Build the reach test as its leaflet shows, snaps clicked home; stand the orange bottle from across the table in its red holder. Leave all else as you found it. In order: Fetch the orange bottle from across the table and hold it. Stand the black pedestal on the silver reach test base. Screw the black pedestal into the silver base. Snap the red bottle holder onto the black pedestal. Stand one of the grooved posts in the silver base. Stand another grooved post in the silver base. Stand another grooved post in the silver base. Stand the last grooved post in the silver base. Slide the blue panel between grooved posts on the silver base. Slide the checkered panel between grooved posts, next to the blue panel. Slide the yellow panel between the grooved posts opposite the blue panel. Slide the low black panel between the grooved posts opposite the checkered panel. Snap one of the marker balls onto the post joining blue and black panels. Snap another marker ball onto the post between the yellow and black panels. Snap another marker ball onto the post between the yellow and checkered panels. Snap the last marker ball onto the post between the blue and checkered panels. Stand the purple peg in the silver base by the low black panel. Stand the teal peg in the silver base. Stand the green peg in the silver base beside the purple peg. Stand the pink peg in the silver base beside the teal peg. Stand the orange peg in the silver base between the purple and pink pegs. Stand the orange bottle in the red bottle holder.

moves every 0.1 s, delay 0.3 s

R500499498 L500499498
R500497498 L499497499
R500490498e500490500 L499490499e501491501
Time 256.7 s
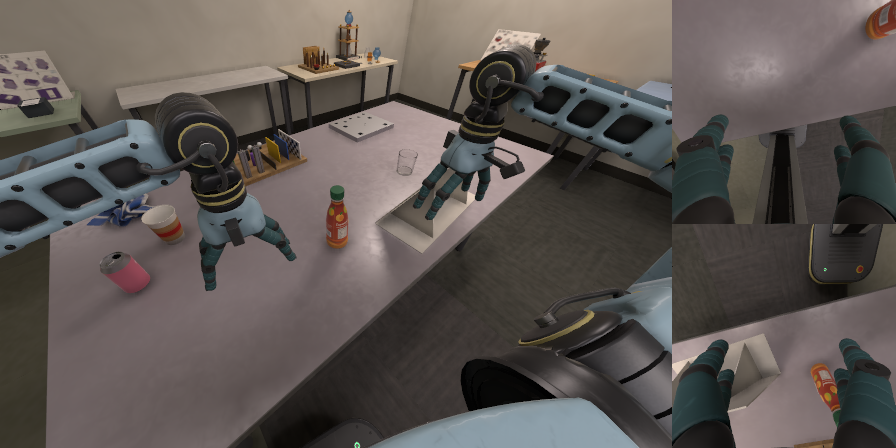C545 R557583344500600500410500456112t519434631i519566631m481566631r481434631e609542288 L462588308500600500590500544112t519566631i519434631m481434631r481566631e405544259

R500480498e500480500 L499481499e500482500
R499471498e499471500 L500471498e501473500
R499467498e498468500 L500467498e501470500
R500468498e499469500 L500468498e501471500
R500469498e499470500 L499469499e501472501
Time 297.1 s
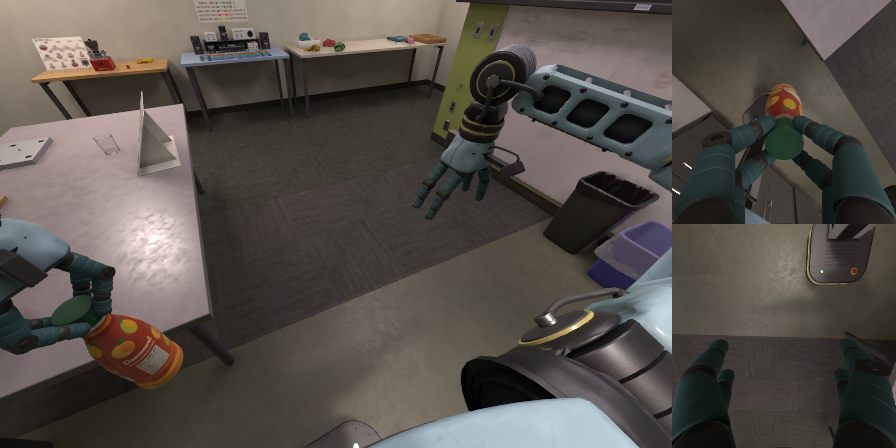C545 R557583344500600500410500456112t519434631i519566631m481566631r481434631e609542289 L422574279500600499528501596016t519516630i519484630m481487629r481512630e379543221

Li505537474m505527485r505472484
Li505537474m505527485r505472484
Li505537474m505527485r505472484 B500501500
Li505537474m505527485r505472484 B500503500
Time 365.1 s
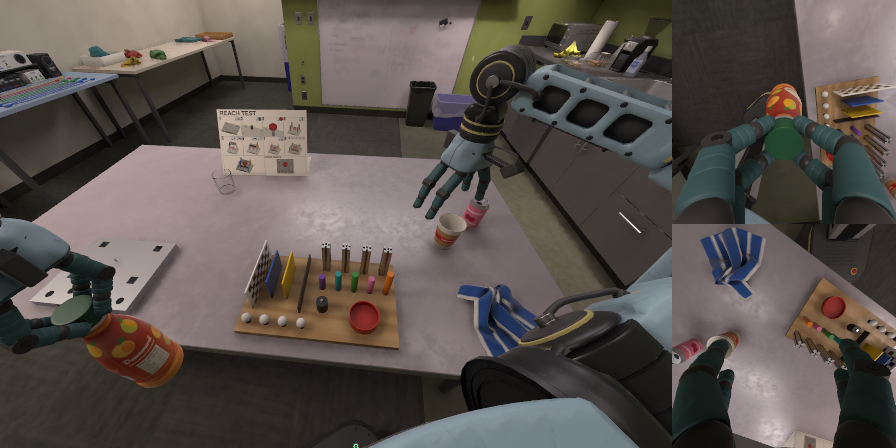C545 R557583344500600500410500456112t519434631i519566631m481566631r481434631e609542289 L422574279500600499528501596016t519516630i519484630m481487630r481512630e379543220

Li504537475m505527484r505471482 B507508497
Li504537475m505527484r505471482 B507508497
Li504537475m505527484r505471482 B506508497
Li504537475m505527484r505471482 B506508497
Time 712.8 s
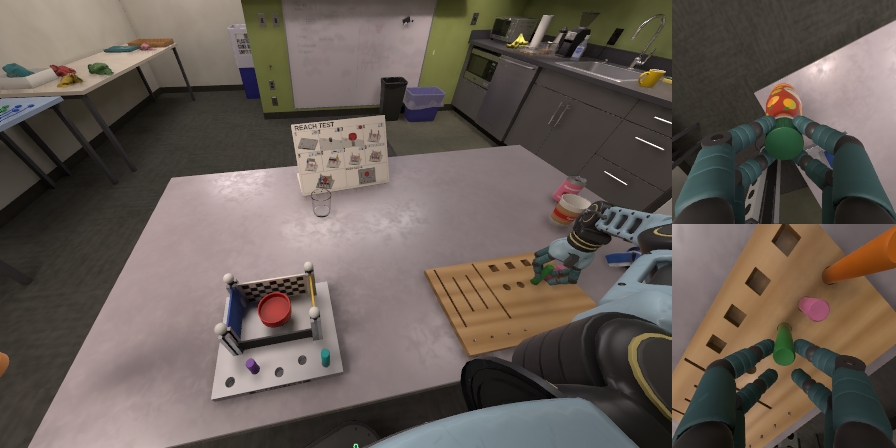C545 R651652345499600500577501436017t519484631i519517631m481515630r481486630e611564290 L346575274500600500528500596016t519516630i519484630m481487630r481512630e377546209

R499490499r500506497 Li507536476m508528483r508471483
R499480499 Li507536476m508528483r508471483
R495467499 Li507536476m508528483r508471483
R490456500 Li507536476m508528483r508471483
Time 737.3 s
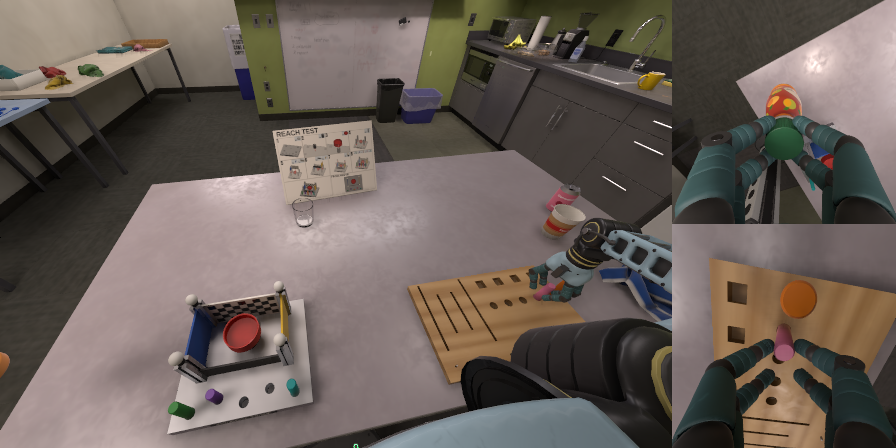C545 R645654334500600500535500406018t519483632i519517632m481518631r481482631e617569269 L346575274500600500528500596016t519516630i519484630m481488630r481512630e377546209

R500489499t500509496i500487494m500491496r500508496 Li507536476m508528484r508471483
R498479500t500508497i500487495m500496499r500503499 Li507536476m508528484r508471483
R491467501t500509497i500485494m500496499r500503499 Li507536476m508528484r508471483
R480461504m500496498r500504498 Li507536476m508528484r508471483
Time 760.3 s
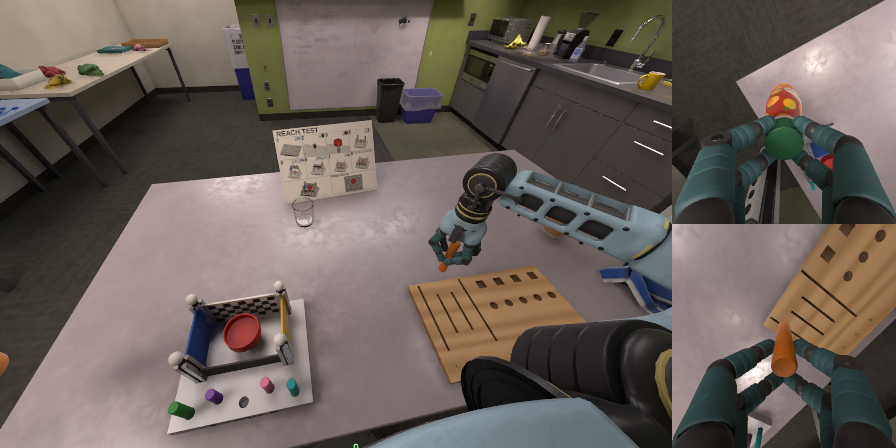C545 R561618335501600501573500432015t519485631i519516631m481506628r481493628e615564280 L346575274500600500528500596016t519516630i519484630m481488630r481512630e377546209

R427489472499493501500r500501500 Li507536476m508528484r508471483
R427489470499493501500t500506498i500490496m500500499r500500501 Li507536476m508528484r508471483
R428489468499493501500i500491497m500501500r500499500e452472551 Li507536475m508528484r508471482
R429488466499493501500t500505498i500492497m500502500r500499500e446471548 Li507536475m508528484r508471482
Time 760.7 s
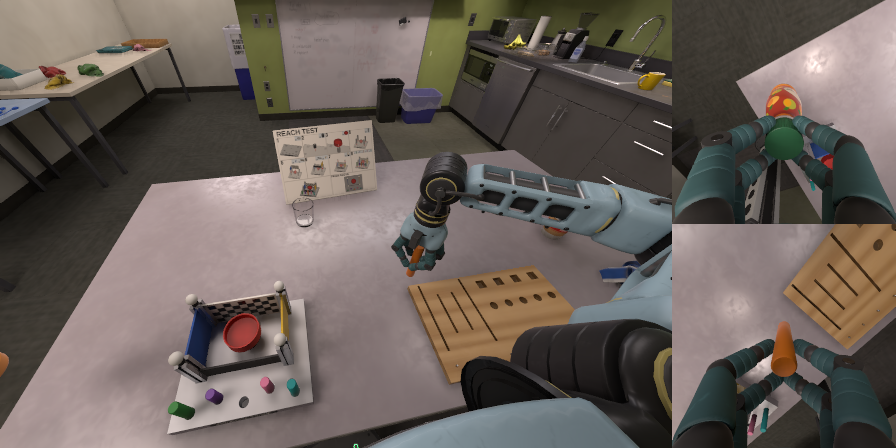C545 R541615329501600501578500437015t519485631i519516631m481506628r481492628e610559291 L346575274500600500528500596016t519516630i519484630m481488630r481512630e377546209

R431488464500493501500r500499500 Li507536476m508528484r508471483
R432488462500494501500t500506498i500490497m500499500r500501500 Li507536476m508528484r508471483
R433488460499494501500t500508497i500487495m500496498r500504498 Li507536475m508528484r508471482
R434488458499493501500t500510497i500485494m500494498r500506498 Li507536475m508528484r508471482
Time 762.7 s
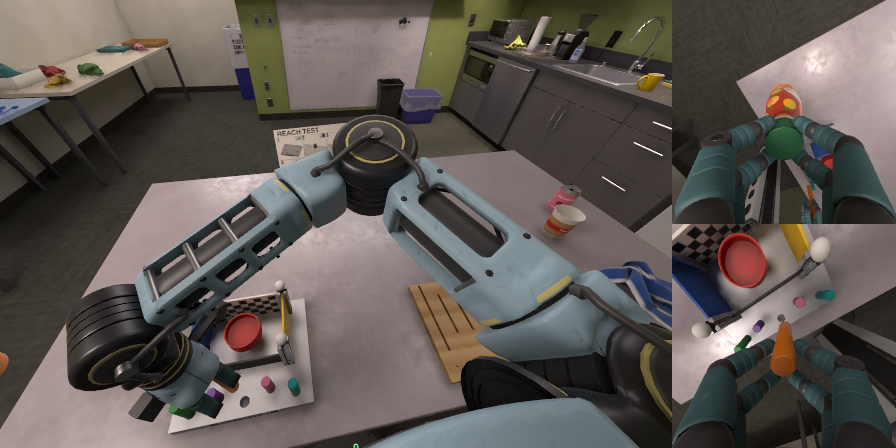C545 R449620268501600500594499466016t519484631i519516631m481511630r481488630e512544310 L347575274500600500528500596016t519516630i519484630m481488630r481512630e378546209

R502539500t500504499i500493498m500502501r500499501 Li507536476m508528484r508471483
R503526500t500503499i500494498m500503501r500498501 Li507536476m508528484r508471483
R502515500i500495498m500503501r500497501 Li507536476m508528484r508471483
R502508500t500503499i500496499m500503501r500497501 Li507536475m508528484r508471482
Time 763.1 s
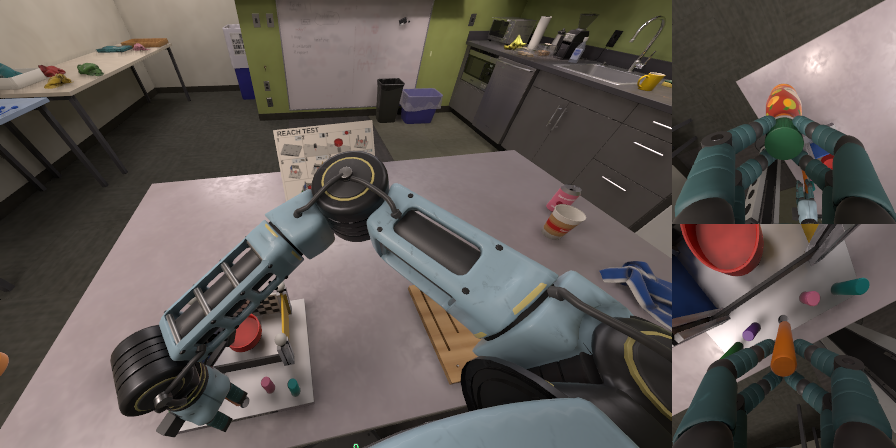C545 R448640266501600499594499466016t519485632i519516631m481508629r481490629e506555307 L347574274500600500528500596016t519516630i519484630m481488630r481512630e378546209

Rt500502499r500497501 Li507536475m508528484r508471482
Rt500503499 Li507536476m508528484r508471483
Ri500495498r500500499 Li507536476m508528484r508471483
Rt500505499i500492498m500498499r500503499 Li507536475m508528484r508471482
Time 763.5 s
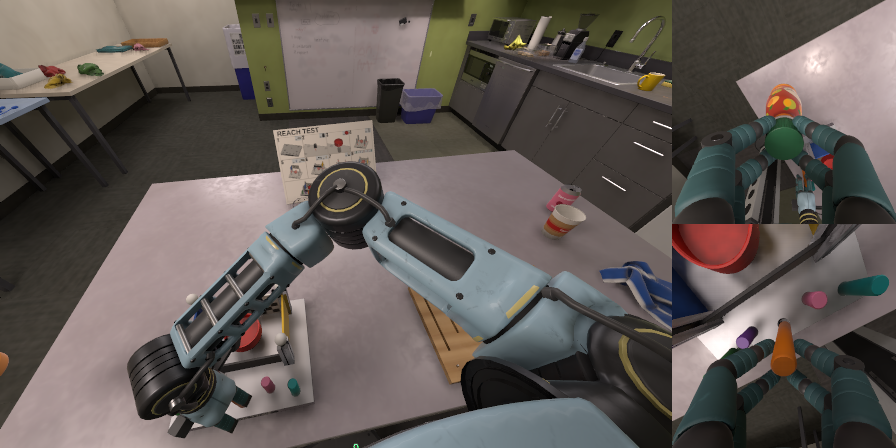C545 R448644267500600500594500466017t519484631i519517631m481511630r481487630e505557307 L347574274500600500528500596016t519516630i519484630m481488630r481512630e378546209

Rt500505498i500491497m500497498 Li507536475m508528484r508471482
Rt500506498i500490497m500496498r500504499 Li507536476m508528484r508471483
Rt500505498i500492497m500498499r500502499 Li507536476m508528484r508471483
Li507536475m508528484r508471482
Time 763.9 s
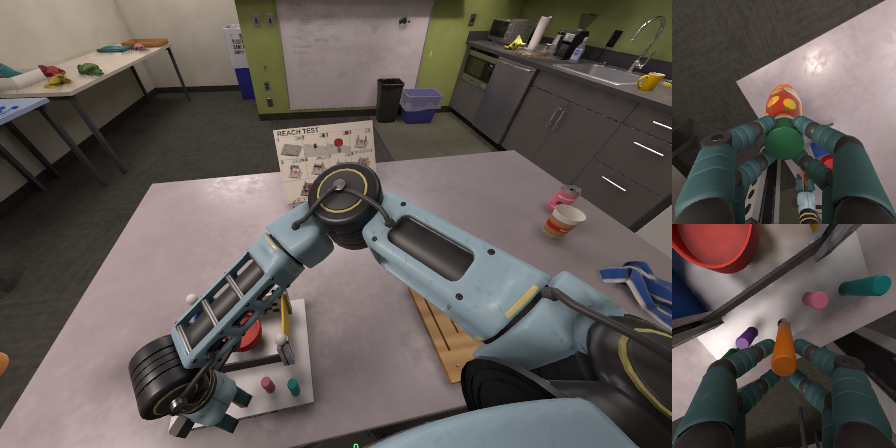C545 R448644267500600500594500466016t519484631i519516631m481511630r481488630e505557307 L347575274500600500528500596016t519516630i519484630m481488630r481512630e378546209

R503499500t500504499i500493498m500501501r500499501 Li507536475m508528484r508471482
Rr500499501 Li507536476m508528484r508471483
Ri500492497r500499500 Li507536476m508528484r508471483
Ri500493498r500499500 Li507536475m508528484r508471482
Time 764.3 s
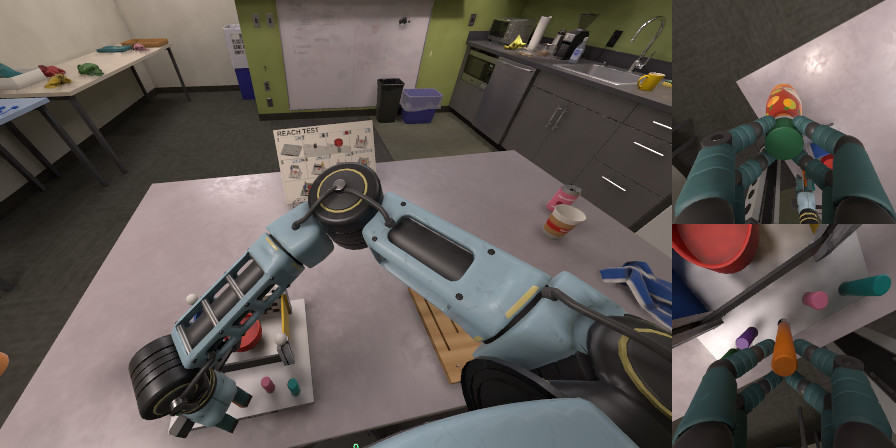C545 R448644267500600500594500466016t519485631i519516631m481509629r481490629e505557307 L347574274500600500528500596016t519516630i519484630m481488630r481512630e378546209

Rt500503499i500494498m500501500r500498500 Li507536475m508528484r508471482
Ri500495499m500502501r500497501 Li507536476m508528484r508471483
Ri500496499 Li507536476m508528484r508471483
Rt500504499i500494498m500501500r500501500 Li507536476m508528484r508471483
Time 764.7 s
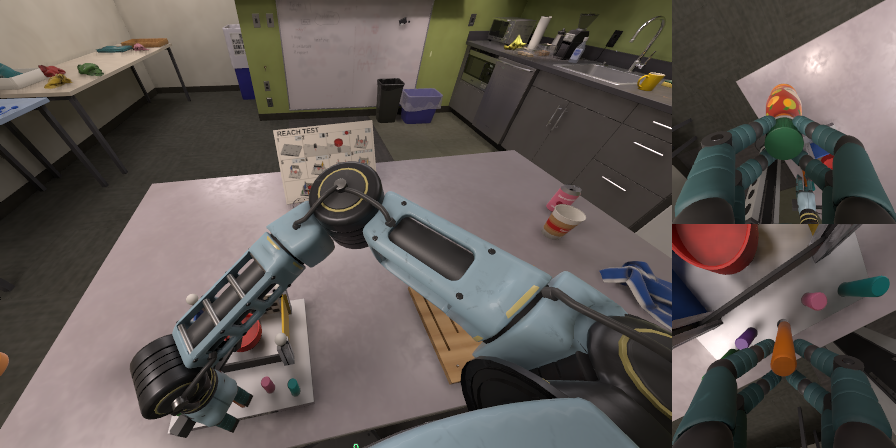C545 R448644267500600500594500466016t519484631i519516631m481510629r481489629e506557307 L347574274500600500528500596016t519516630i519484630m481488630r481512630e378546209

R501500500501500500500r500501500 Li507536475m508528484r508471482
R500501501 Li507536475m508528484r508471482
R500502501t500503499i500495498r500499500 Li507536476m508528484r508471483
R501503500 Li507536476m508528484r508471483
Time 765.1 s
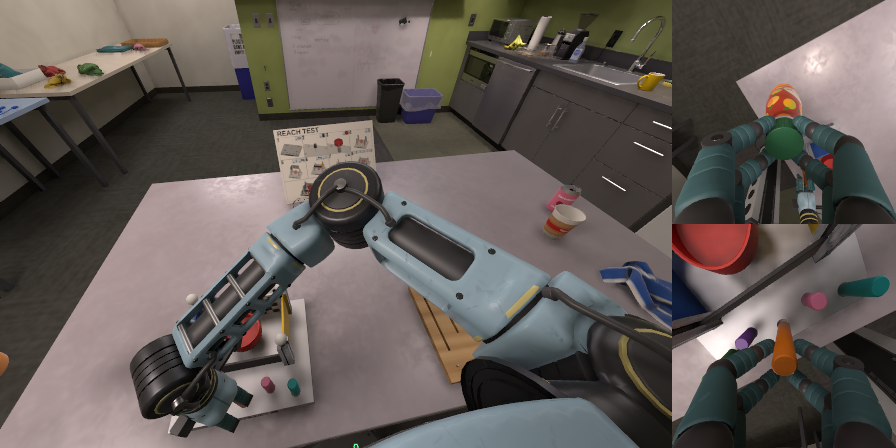C545 R448644267500600500594500466016t519484631i519517631m481511630r481488630e506557307 L347574274500600500528500596016t519516630i519484630m481488630r481512630e378546209

R501505499m500501500 Li507536475m508528484r508471482
R502506499i500494498m500499500r500501500 Li507536475m508528484r508471482
R502506500t500505498i500492497m500497499r500502499 Li507536476m508528484r508471483
R502506500i500491497m500496499r500504499 Li507536476m508528484r508471483
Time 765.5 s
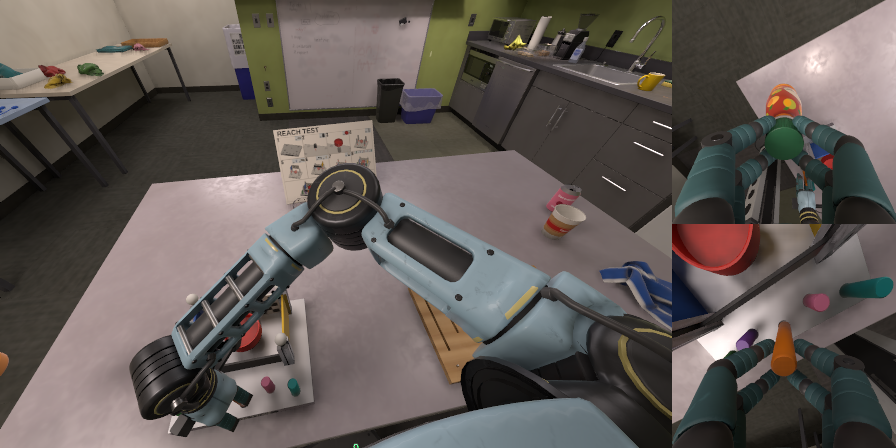C545 R448645267500600501594500466016t519484632i519517631m481511630r481487630e505557307 L347575274500600500528500596016t519516630i519484630m481488630r481512630e378546209

R502506500r500503499 Li507536475m508528484r508471482
R501507499 Li507536475m508528484r508471482
R501507499 Li507536476m508528484r508471483
R501507499i500492497m500501500r500499500 Li507536476m508528484r508471483
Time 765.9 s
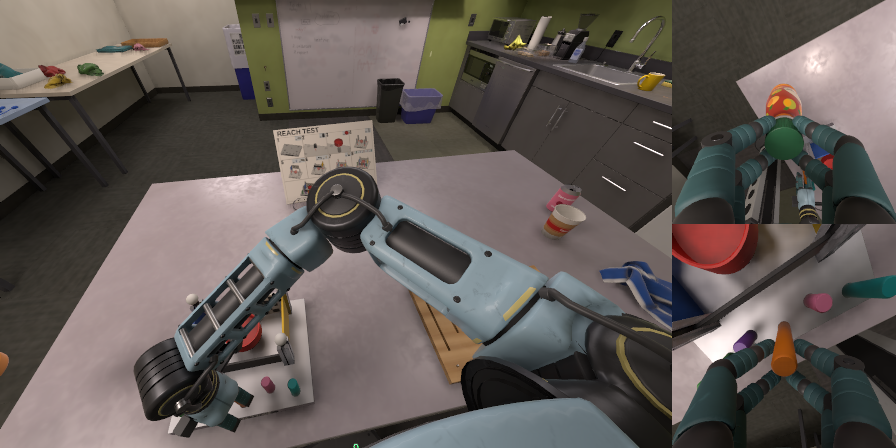C545 R448647267500600501594500466016t519485631i519516631m481509629r481490629e505559307 L347574274500600500528500596016t519516630i519484630m481488630r481512630e378546209

R502507500t500504499i500493498 Li507536475m508528484r508471482
R502507500m500502501 Li507536475m508528484r508471482
R502507500m500501500 Li507536476m508528484r508471483
R502506499i500492497 Li507536476m508528484r508471483
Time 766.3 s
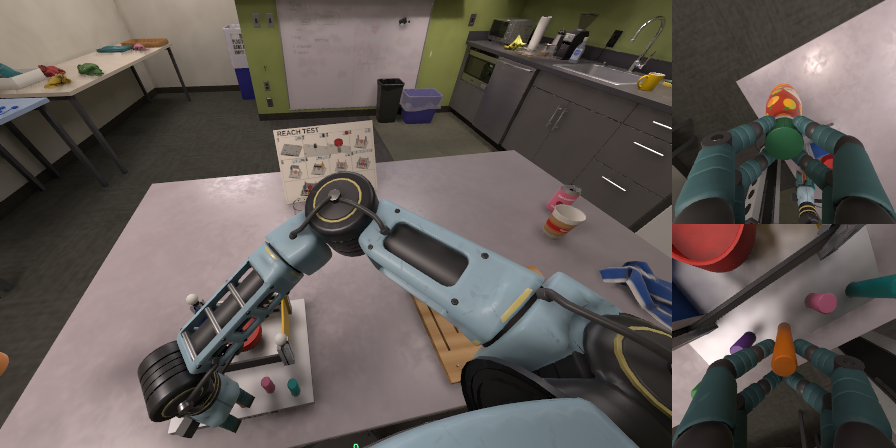C545 R448650267500600501594500466016t519485631i519516631m481508629r481490629e504560306 L347574274500600500528500596016t519516630i519484630m481488630r481512630e378546209

R502505499 Li507536475m508528484r508471482
Li507536475m508528484r508471482
Rt500505498m500499500r500501500 Li507536476m508528484r508471483
Rt500506498i500491497m500498499 Li507536476m508528484r508471483
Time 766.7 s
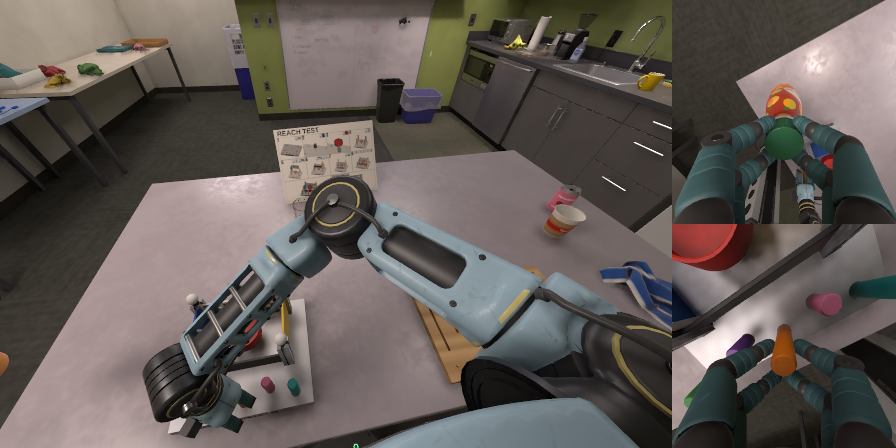C545 R448652267500600501594500466016t519484631i519516631m481509629r481490629e504561306 L347574274500600500528500596016t519516630i519484630m481488630r481512630e378546209

Rr500502499 Li507536476m508528484r508471483
Rt500507498i500489496m500497499r500503499 Li507536475m508528484r508471482
Rt500505498i500491497r500502499 L502496499i507536475m508528484r508471482
Rt500502499i500497499m500500501r500500501 L503489499i507536476m508528484r508471483
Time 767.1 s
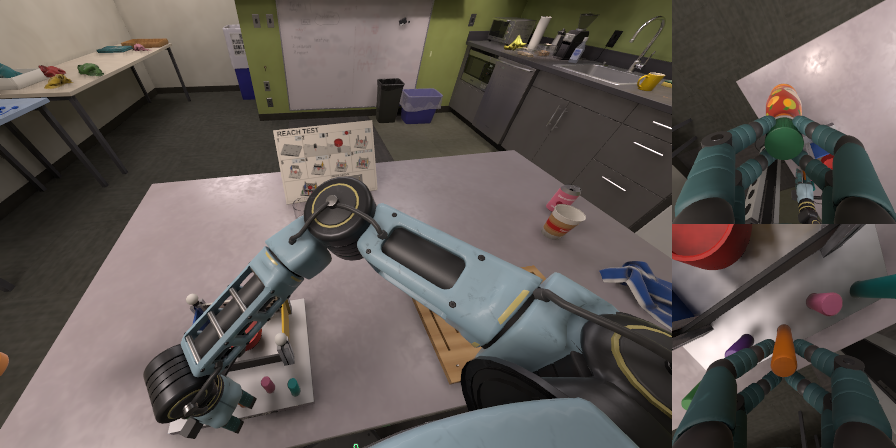C545 R448652267500600501594500466015t519485631i519516631m481508628r481490629e504562306 L347574274500600500528500596016t519516630i519484630m481488630r481512630e378546209

R501499500t500499500i500501500m500502501r500498501 L506479500i507536476m508528484r508471483
Rt500497500i500503500m500505500r500495500 L517472504i507536475m508528484r508471482
R502497500t500495500i500505500m500506500r500494500 L531470508i507536475m508528484r508471482
R502490500t500493500i500507500m500511501r500490501 L548475513500501500500i507536476m508528484r508471483
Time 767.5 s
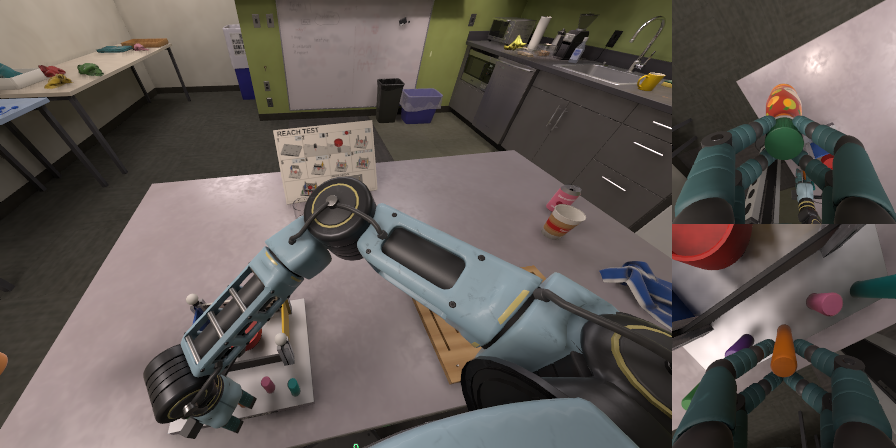C545 R448652267500600501594500466016t519484631i519517631m481507628r481491629e504562306 L347573274500600500528500596016t519516630i519484630m481488630r481512630e378546209

R503481500t500495500i500504500m500510502r500491502 L562481517i507536476m508528484r508471483e503490505
R505469501m500509502r500492502 L571490520500502500500i507536476m508528484r508471483e503490506
R508457503 L575497521i507536475m508528484r508471482e503492509
R518448510499500500500 L577503521i507536475m508528484r508471482e503494513
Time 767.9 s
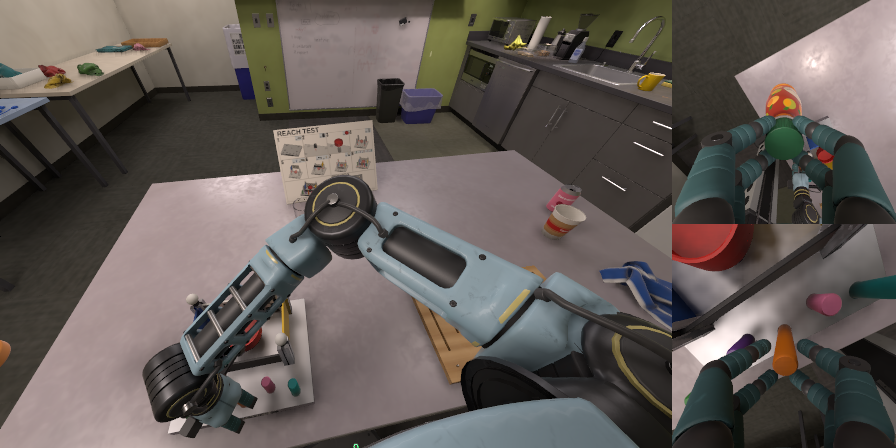C545 R448651267500600501594500466028t519478631i519522631m481515629r481484630e504561306 L356566277500600500528500596016t519516630i519484630m481488630r481512630e379543211

R529444516 L578507521500501499500i507536476m508528484r508471483e504494517
R540445524r500499500 L578508521500501499500i507536476m508528484r508471483e505495521
R549449529m500501500e554464525 L578509521i507536475m508528484r508471483e507493526
R555455532 L578510521500502499500i507536475m508528484r508471482e509493530
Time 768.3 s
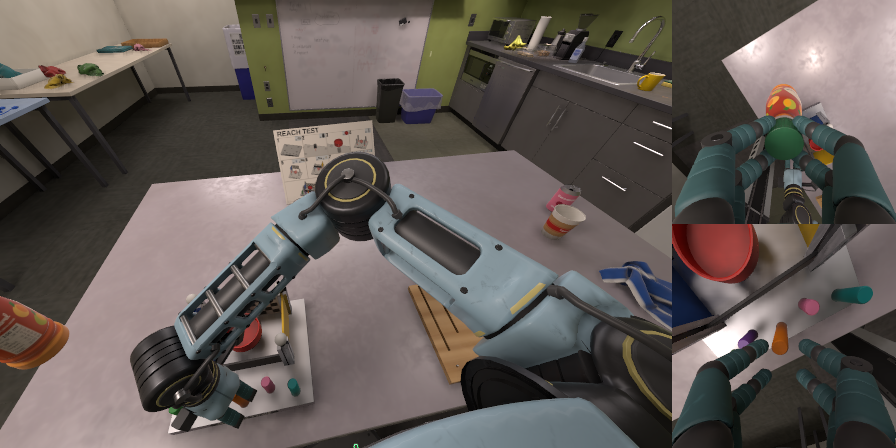C545 R452637270499600500594501466030t519477631i519523631m481522631r481478631e510552311 L380566285499600500530500595016t519516630i519484630m481488630r481512630e380540214

R558459534 L577511521i507536475m508528484r508471482e512492534
R560463535 L577512521i507536476m508528484r508471483e515492538
R561464536 L577514521500501499500i507536476m508528484r508471483e518492541
R562466536 L576517521500501499500i507536476m508528484r508471483e520494542
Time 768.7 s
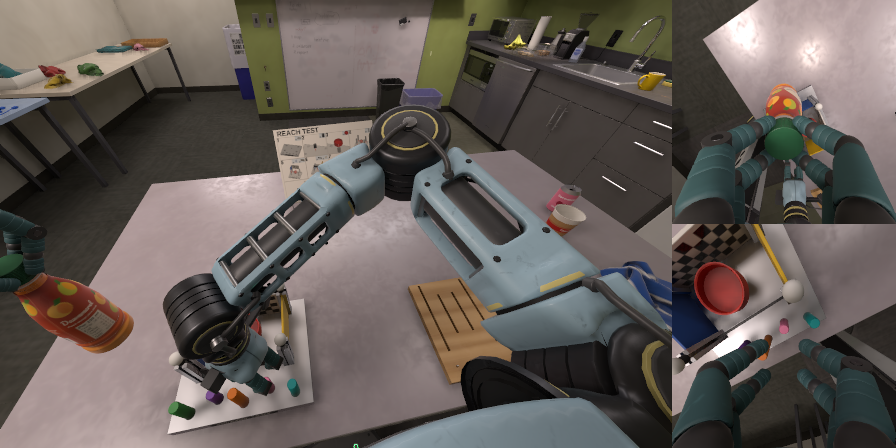C545 R465623278499600500594501466030t519477631i519523631m481523631r481477631e523544317 L400569291499600500531500595016t519516630i519484630m481488630r481512630e381539219

R562466536 L575521520i507536475m508528484r508471482e523496543
R562467536 L570528519500501499500i507536475m508528484r508471482e524501543
R562467536 L564534517500501499500i507536475m508528484r508471483e523505539
R563468536 L550539513i507536475m508528484r508471483e518510532
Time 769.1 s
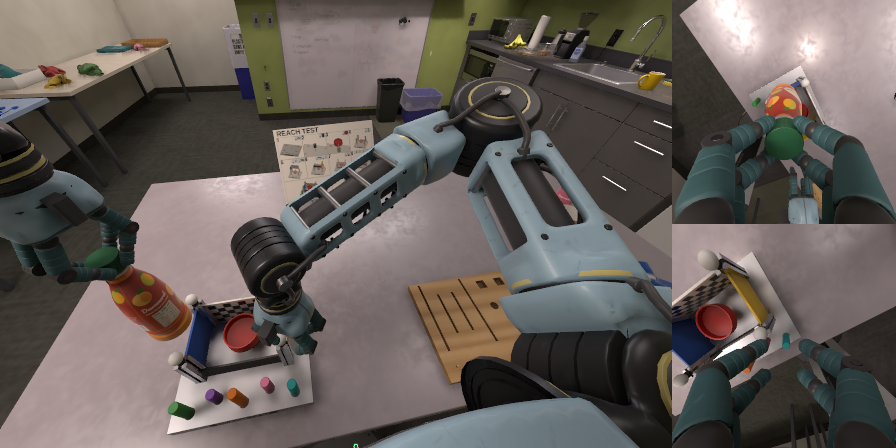C545 R485611290499600500594501466030t519477631i519523631m481523631r481477631e553537321 L425574298499600500533500595016t519516630i519484630m481488630r481512630e387536234

R563470536 L535541508i507536476m508528484r508471483e512513523
R562473536 L520536504501501499500i507536476m508528484r508471483e506513514
R560477534 L510528501i507536475m508528484r508471483e502510507
R553488530 L504518499i507536475m508528484r508471482
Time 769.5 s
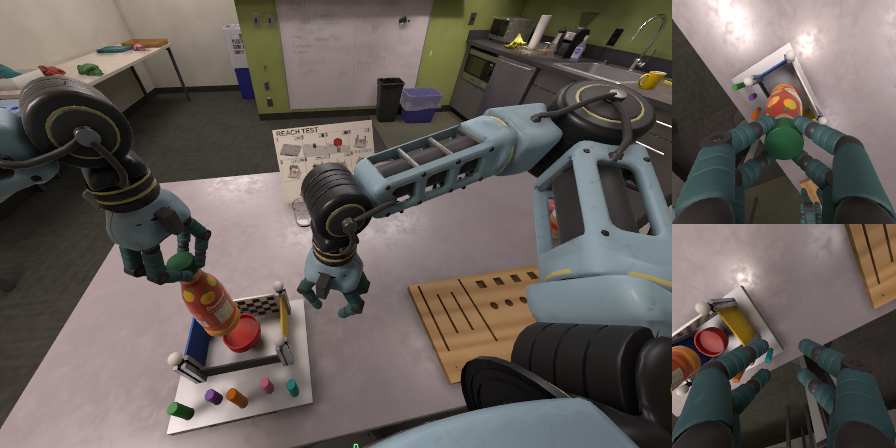C545 R503601302498600500594501466030t519477631i519523631m481523631r481477631e579538315 L442586303499600499533501594016t519516630i519484630m481488630r481512630e393538245

R544500525 L501510498i507536476m508528484r508471483
R530511516 L500504499i507536476m508528484r508471483
R517516509 Li507536476m508528484r508471483
R508514503 Li507536475m508528484r508471483
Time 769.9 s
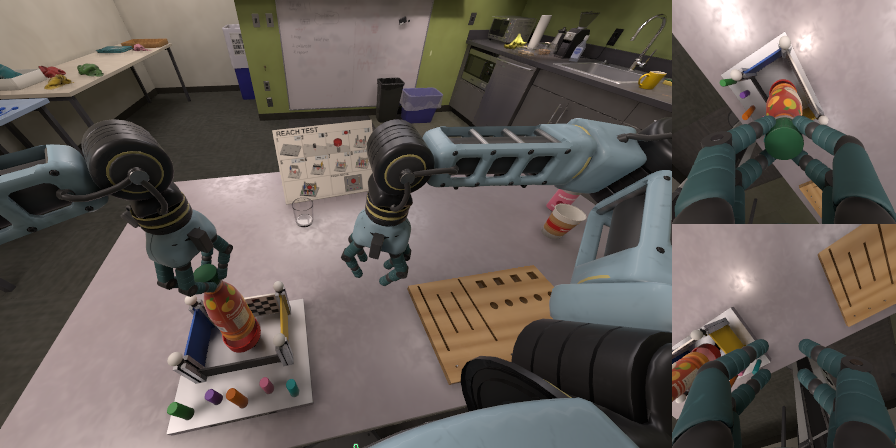C545 R520596312499600499594501466030t519477631i519523631m481523631r481477631e596545305 L444594304500600500534500594016t519516630i519484630m481488630r481512630e393540247

Li507536475m508528484r508471483
R501504499 Li507536476m508528484r508471483
Li507536476m508528484r508471483
Li507536476m508528484r508471483
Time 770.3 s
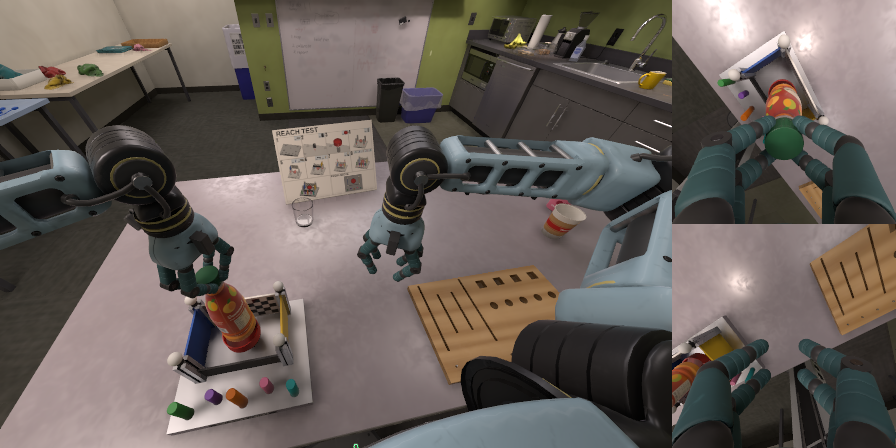C545 R524600315500600499594500467030t519477631i519523631m481523631r481477631e600549303 L444594304500600500534500594016t519516630i519484630m481487630r481512630e393541247

Li507536475m508528484r508471482
Li507536475m508528484r508471483
Li507536476m508528484r508471483
R499499498 L499498498i507536476m508528484r508471483
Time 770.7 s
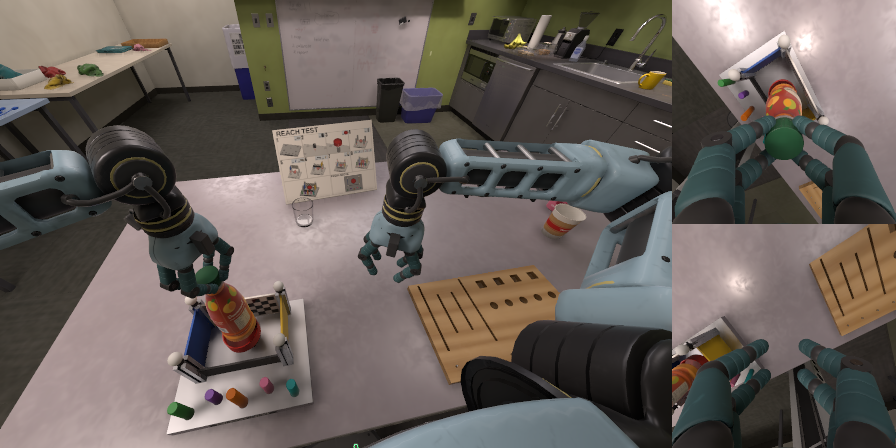C545 R524601315500600500594500466030t519477631i519523631m481523631r481477631e600549303 L444594304500600500534500594016t519516630i519484630m481487630r481512630e393541247

R498499498 Li507536476m508528484r508471483
Li507536475m508528484r508471483
L499498498i507536475m508528484r508471483
Li507536476m508528484r508471483
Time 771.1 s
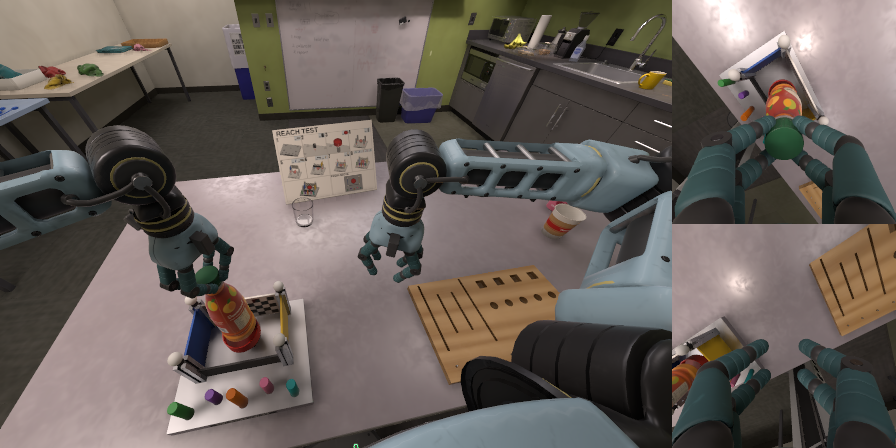C545 R524601315500600500594500466030t519477631i519523631m481523631r481477631e600549303 L444594304500600500534500594016t519516630i519484630m481487630r481512630e393541247

R500499498 Li507536476m508528484r508471483
L500498498i507536476m508528484r508471483
Li507536476m508528484r508471483
Li507536475m508528484r508471483
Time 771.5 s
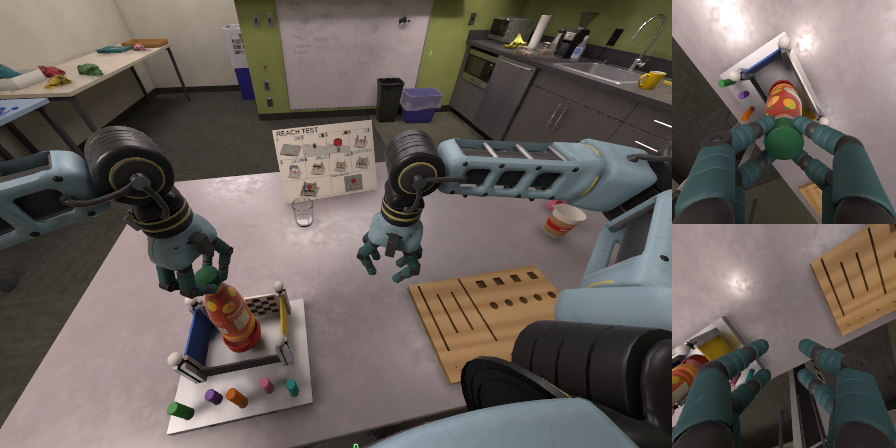C545 R524601315500600500594500466030t519477631i519523631m481523631r481477631e599549303 L444594304500600500534500594016t519516630i519484630m481487630r481512630e393541247

L499499497i507536475m508528484r508471483
L499501496i507536476m508528484r508471483
L499502496i507536476m508528484r508471483
L499503497i507536476m508528484r508471483
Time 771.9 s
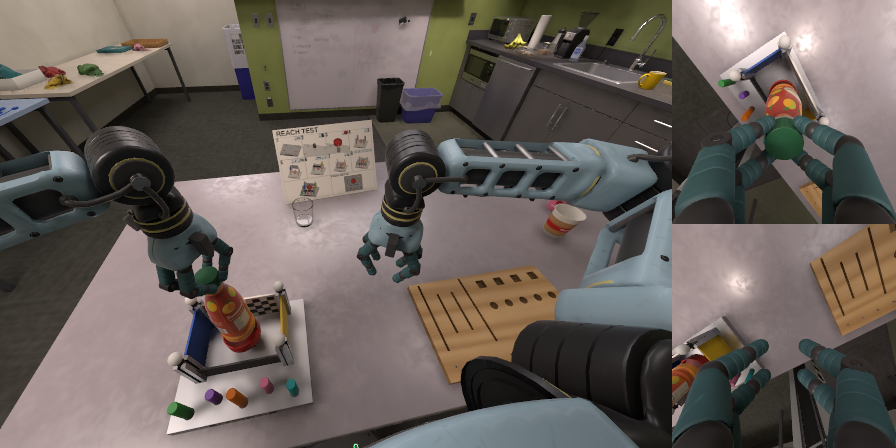C545 R524601315500600500594500466030t519477631i519523631m481523631r481477631e599549303 L444594304500600500534500594016t519516630i519484630m481487630r481512630e393541247

L500504498i507536476m508528484r508471483
L500505498i507536476m508528484r508471483
L500505498i507536476m508528484r508471483
L500505498i507536476m508528484r508471483
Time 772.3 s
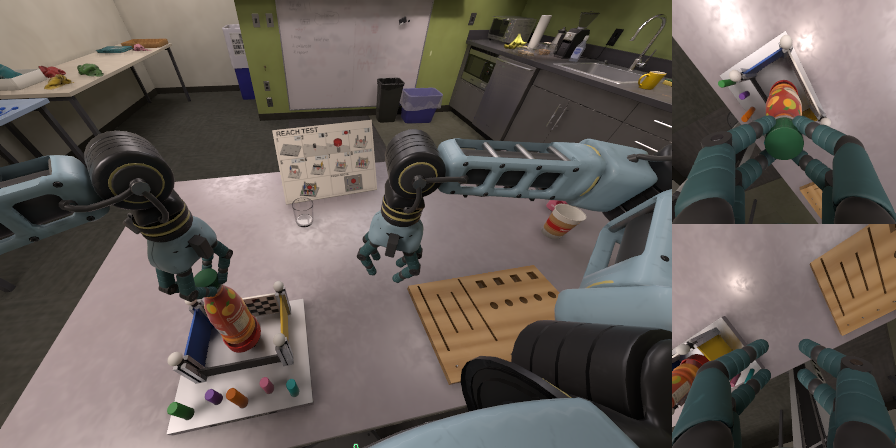C545 R524601315500600500594500466030t519477631i519523631m481523631r481477631e599549303 L444596303500600500534500594016t519516630i519484630m481487630r481512630e392541246

L500505499i507536475m508528484r508471483
L500505499i507536475m508528484r508471482
L500505499i507536476m508528484r508471483
L500505498i507536476m508528484r508471483
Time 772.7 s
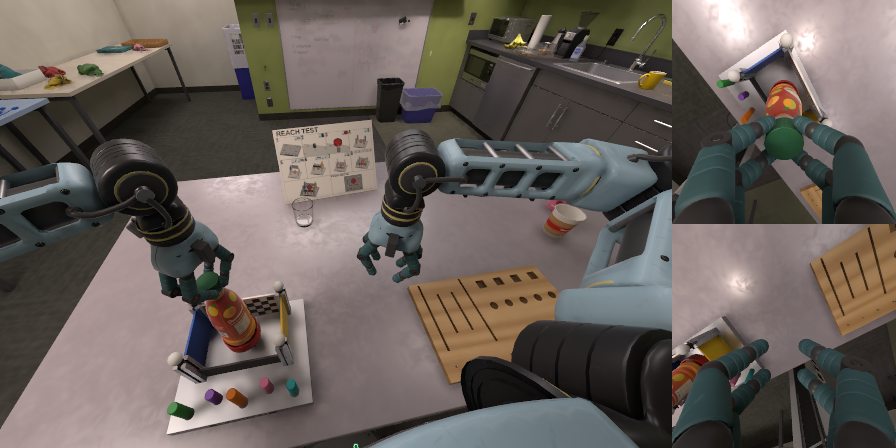C545 R524601315500600500594500466030t519477631i519523631m481523631r481477631e599549303 L444598303500600500534500594016t519516630i519484630m481487630r481512630e392542246

L500505498i507536476m508528484r508471483
L500505498i507536475m508528484r508471483
L500505499i507536475m508528484r508471483
L500505499i507536476m508528484r508471483
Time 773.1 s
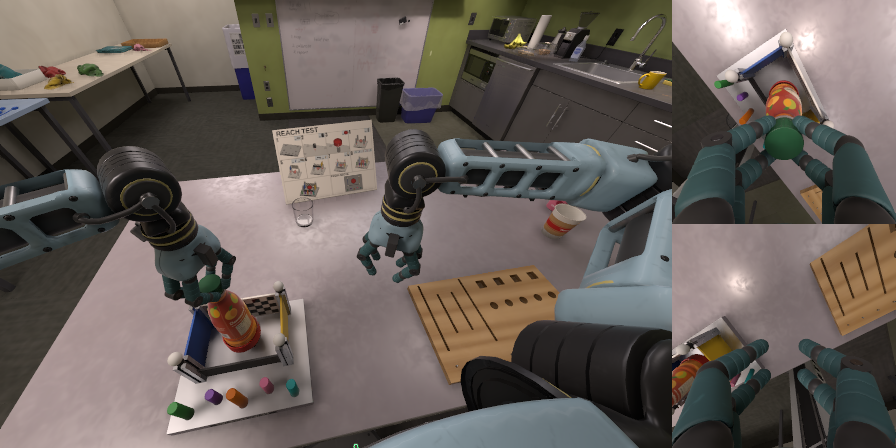C545 R524601315500600500594500466030t519477631i519523631m481523631r481477631e599549303 L444600303500600500534500594016t519516630i519484630m481487630r481512630e392543246

L500505499i507536476m508528484r508471483
L500504498i507536476m508528484r508471483
Li507536475m508528484r508471483
L500498499i507536475m508528484r508471483
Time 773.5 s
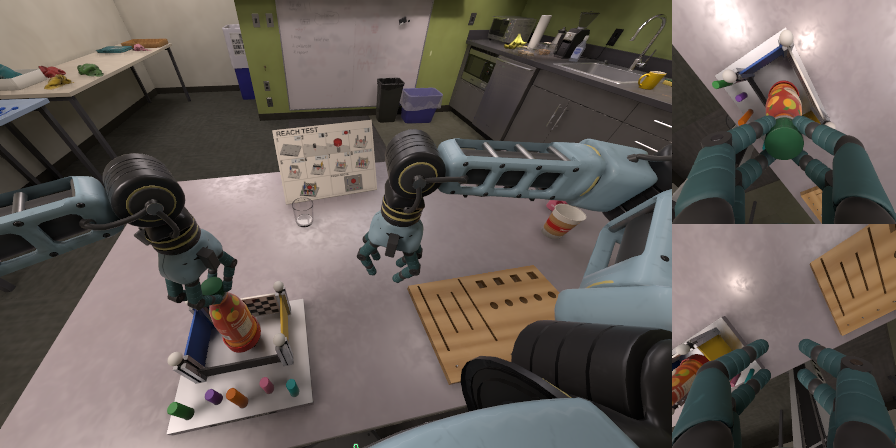C545 R524601315500600500594500466030t519477631i519523631m481523631r481477631e599549303 L444602303500600500534500594016t519516630i519484630m481487630r481512630e392544247

Li507536475m508528484r508471483
Li507536475m508528484r508471483
Li507536475m508528484r508471483
L500498498i507536475m508528484r508471483
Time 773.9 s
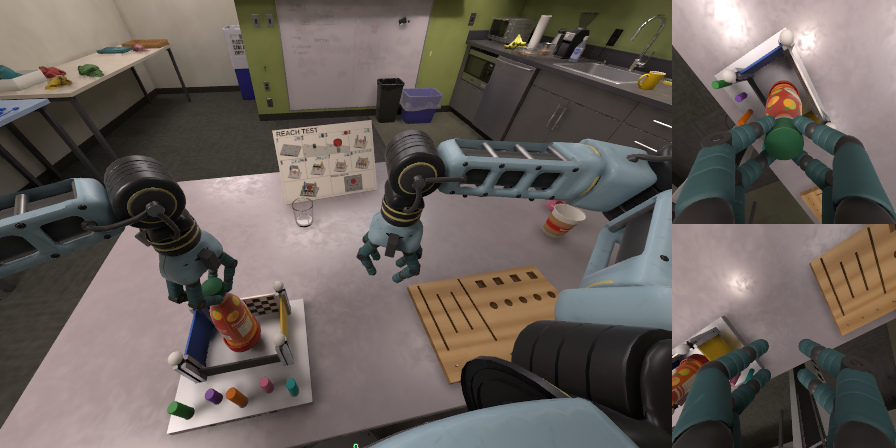C545 R524601315500600500594500466030t519477631i519523631m481523631r481477631e599549304 L444602303500600500534500594016t519516630i519484630m481487630r481512630e392544247

Li507536475m508528484r508471483
L499500498t499477488i504535477m504526485r504473484
Lt499489496i503517493m503512495r503487495
L500499498t500501500i500499500m500499500r500501500
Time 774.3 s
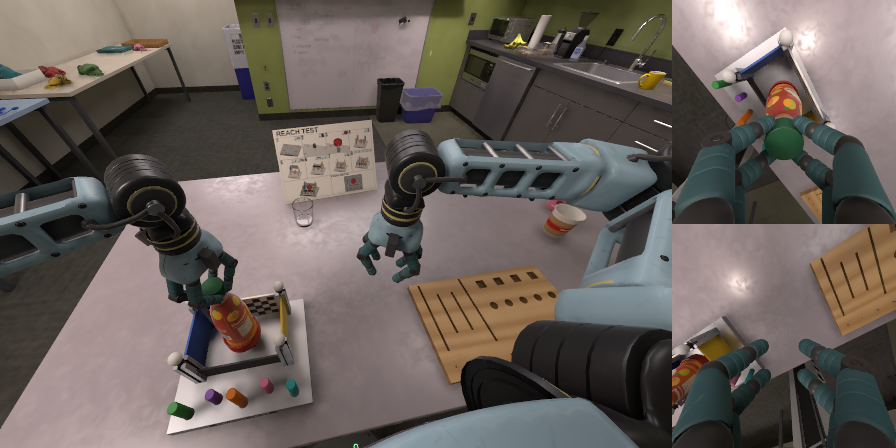C545 R524601315500600500594500466030t519477631i519523631m481523631r481477631e599549303 L444602303500600500534500594016t519516630i519484630m481487630r481512630e392544247

L500498498t500503500i500498500m500498500r500503500
Lt500504500i500496500m500496500r500504500
L500494499t499510500i500490500m500488500r500513500
L500488499t499511500i500488500m500485500r500515500
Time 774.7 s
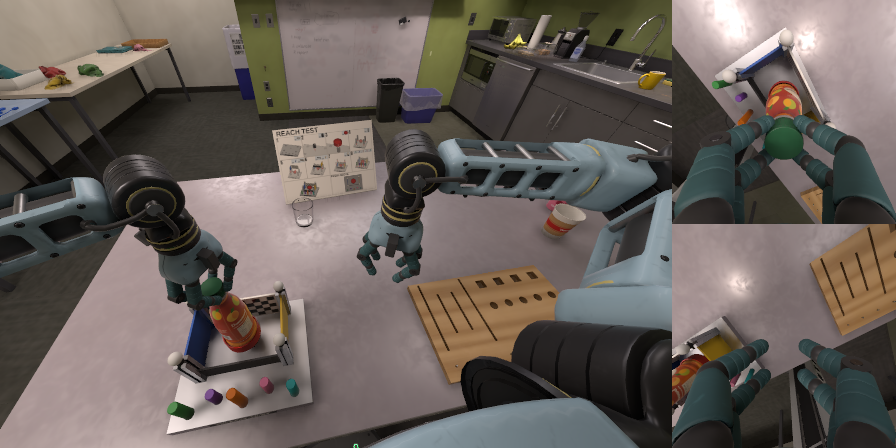C545 R524601315500600500594500466030t519477631i519523631m481523631r481477631e599549304 L444602303500600500534500594021t519518630i519482630m481485630r481515630e392544247

L500478499t500507501i500492501m500490501
L500469499t500501501i500498501m500496501r500504501
L500461498
L500456498t500499500
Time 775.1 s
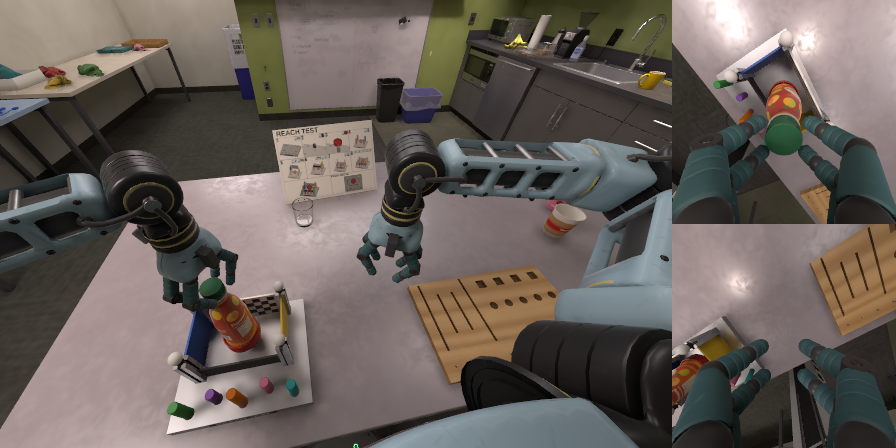C545 R524601315500600500594500466030t519477631i519523631m481523631r481477631e599549303 L444600303500600500534500594040t518528631i519472630m481474630r481526631e392544247

L500457498r500499500
L500461499
L500472499
L500483499
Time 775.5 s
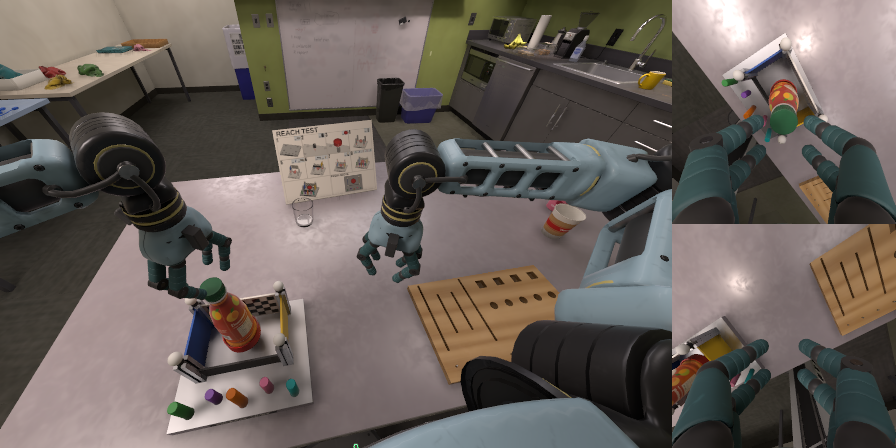C545 R524601315500600500594500466030t519477631i519523631m481523631r481477631e599549304 L444589303500600500534500594040t518528631i519472631m481472631r481528631e393540246

hold
L499497498
hold
hold
